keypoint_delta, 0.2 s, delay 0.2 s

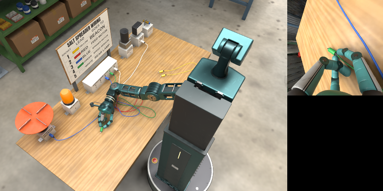R -252 1301 666, -27 71 -65, 27 71 65, 22, tips 0 29 106, 12 7 153, -12 7 153. Base. Camera 1320, 0 83 56, 100 0 0

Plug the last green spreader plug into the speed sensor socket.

R500505499505515513494486487t500500500i487494493m513494493 B500500500
